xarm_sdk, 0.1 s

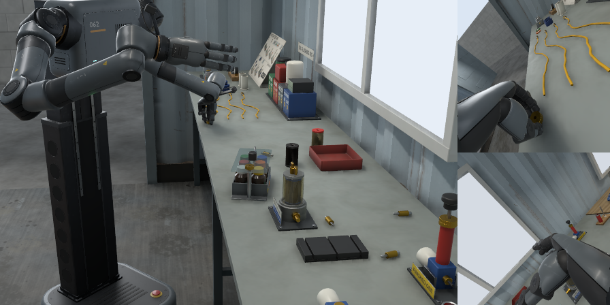R 614 -65 473, -8 97 -22, 100 7 -7, 96, tips 17 -13 122, 29 106 123, 6 107 125, -18 107 121. L -21 641 18, 0 0 -100, 92 -40 0, 18, tips 16 -27 123, 25 -63 125, 6 -60 124, -13 -41 64. Base. Camera 1547 -1156 692, -59 73 -33, 78 63 0
right.set_servo_cartesian([613.8, -65.5, 473.0, -162.6, -76.8, 77.1])
right.set_gripper_position(850)
right.move_thumb(16.8, -12.7, 121.9)
right.move_index(29.1, 106.0, 123.5)
right.move_middle(5.6, 107.0, 124.6)
right.move_ring(-18.0, 106.8, 121.1)
left.set_servo_cartesian([-20.9, 640.8, 17.7, -179.8, 0.0, 66.6])
left.set_gripper_position(163)
left.move_thumb(15.9, -26.6, 123.3)
left.move_index(24.9, -62.8, 124.7)
left.move_middle(5.6, -60.4, 124.1)
left.move_ring(-13.2, -40.6, 64.3)
base.move(0.0, 0.0, 0.0)

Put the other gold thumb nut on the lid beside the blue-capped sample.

right.set_servo_cartesian([613.9, -65.8, 473.0, -162.6, -76.8, 77.1])
left.set_servo_cartesian([-10.6, 638.2, 36.5, -179.8, 0.0, 64.8])
left.set_gripper_position(31)
left.move_thumb(18.4, -47.1, 117.7)
left.move_index(23.9, -51.3, 121.0)
left.move_middle(5.6, -52.1, 120.3)
left.move_ring(-13.2, -40.6, 61.4)
